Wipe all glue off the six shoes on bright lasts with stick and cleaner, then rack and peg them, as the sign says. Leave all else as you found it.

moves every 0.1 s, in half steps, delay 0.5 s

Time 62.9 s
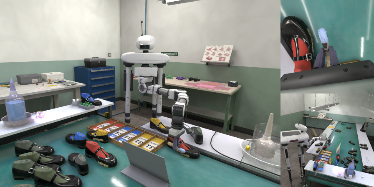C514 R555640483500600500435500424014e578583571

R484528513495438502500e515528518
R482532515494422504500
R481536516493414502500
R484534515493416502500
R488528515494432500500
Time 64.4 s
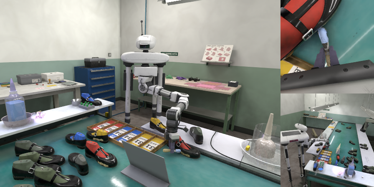C514 R551651491501600492523492403014e584591580

R581502438
R551498472
R501498509
R459498536
R440498552
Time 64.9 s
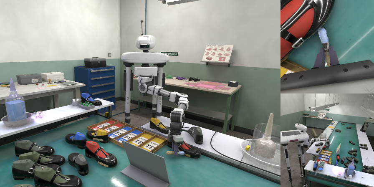C514 R556652484501600493524493403014e582591576

R437500566
R443498573
R449498573
R453500568
R465500542
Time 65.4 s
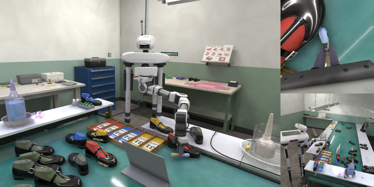C514 R561651481502600491522491403014e580590575

R483502506
R525504445
R567506395
R602504393
R610502422
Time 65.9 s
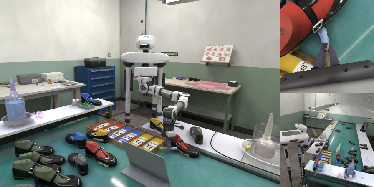C514 R545651498502600491522491403014e587591583

R570498467
R511498504
R464500533
R443500549
R438498562e527514536
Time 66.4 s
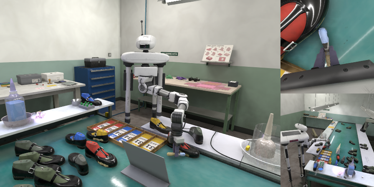C514 R556652483501600494523494403014e580590574

R444496571e528512538
R449496573
R454500570
R464502544
R483504506
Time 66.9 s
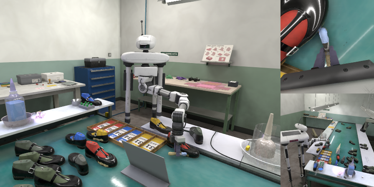C514 R556651485502600491522491403014e582590576

R525506445
R567506395
R602504393
R610502422
R572498467496500499500
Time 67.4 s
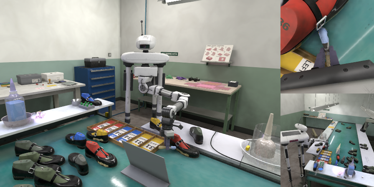C514 R544651499502600492522492403014e587592584

R514498503
R465500532
R441500548
R436498563
R443496573
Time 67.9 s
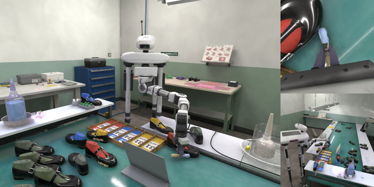C514 R564652479501600494524493403014e578590573

R449496573
R455500569
R465502542
R485504507
R525506445
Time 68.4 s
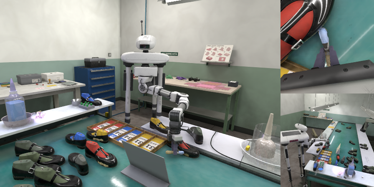C514 R553651489502600490522490403014e583591578

R567506395
R602504393
R610502422
R570498467
R517498500
